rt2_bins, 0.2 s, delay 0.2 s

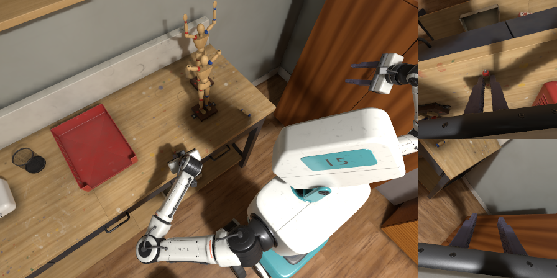R 283 -506 314, 68 -19 -71, 46 -64 61, 50. L 511 207 18, 59 -6 -81, 10 100 0, 14. Base. Camera 77 372 1040, 37 -29 -88, -59 -81 2

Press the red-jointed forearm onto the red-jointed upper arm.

0 128 128 128 128 128 128 156 129 127 139 128 128 128 252 128 128 128
